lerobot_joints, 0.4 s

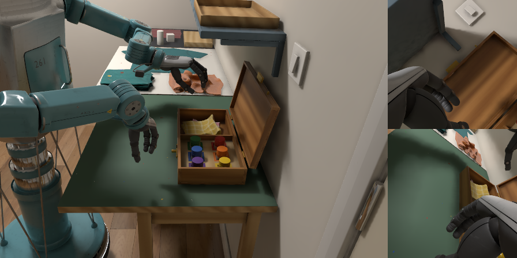R joints 79 51 -86 102 92 -53 -31, 473 -170 97, -1 -7 -100, 25 97 -7, 40, tips 15 19 124, 21 74 125, 4 74 125. L joints 71 30 -81 113 -6 -81 83, 590 82 202, 59 -1 -81, -81 2 -59, 28, tips 15 -25 124, 21 -69 125, 4 -69 125. Torso joints 291. Base. Camera 671 -851 583, -8 86 -50, 99 12 5
{"right_j1.pos": 78.9, "right_j2.pos": 51.2, "right_j3.pos": -85.5, "right_j4.pos": 101.9, "right_j5.pos": 92.5, "right_j6.pos": -52.7, "right_j7.pos": -31.2, "right_grip.pos": 42, "right_thumb_x.pos": 15.0, "right_thumb_y.pos": 19.3, "right_thumb_z.pos": 124.1, "right_index_x.pos": 20.8, "right_index_y.pos": 74.5, "right_index_z.pos": 125.1, "right_middle_x.pos": 3.9, "right_middle_y.pos": 74.2, "right_middle_z.pos": 125.2, "left_j1.pos": 70.9, "left_j2.pos": 30.5, "left_j3.pos": -81.1, "left_j4.pos": 113.0, "left_j5.pos": -5.8, "left_j6.pos": -80.8, "left_j7.pos": 82.7, "left_grip.pos": 29, "left_thumb_x.pos": 15.0, "left_thumb_y.pos": -25.4, "left_thumb_z.pos": 124.4, "left_index_x.pos": 21.1, "left_index_y.pos": -68.5, "left_index_z.pos": 125.3, "left_middle_x.pos": 3.9, "left_middle_y.pos": -68.8, "left_middle_z.pos": 124.9, "t1.pos": 291.2, "forward.pos": 0.0, "left.pos": 0.0, "turn_left.pos": 0.0}

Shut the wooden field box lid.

{"right_j1.pos": 78.9, "right_j2.pos": 51.2, "right_j3.pos": -85.5, "right_j4.pos": 101.9, "right_j5.pos": 92.5, "right_j6.pos": -52.7, "right_j7.pos": -31.2, "right_grip.pos": 42, "right_thumb_x.pos": 15.2, "right_thumb_y.pos": 19.7, "right_thumb_z.pos": 124.1, "right_index_x.pos": 20.8, "right_index_y.pos": 74.5, "right_index_z.pos": 125.1, "right_middle_x.pos": 3.9, "right_middle_y.pos": 74.7, "right_middle_z.pos": 125.2, "left_j1.pos": 77.7, "left_j2.pos": 19.7, "left_j3.pos": -80.3, "left_j4.pos": 95.0, "left_j5.pos": -9.6, "left_j6.pos": -78.1, "left_j7.pos": 83.8, "left_grip.pos": 30, "left_thumb_x.pos": 14.9, "left_thumb_y.pos": -25.4, "left_thumb_z.pos": 123.9, "left_index_x.pos": 21.1, "left_index_y.pos": -68.5, "left_index_z.pos": 125.3, "left_middle_x.pos": 3.8, "left_middle_y.pos": -69.2, "left_middle_z.pos": 124.9, "t1.pos": 291.1, "forward.pos": -0.1, "left.pos": 0.2, "turn_left.pos": 0.0}
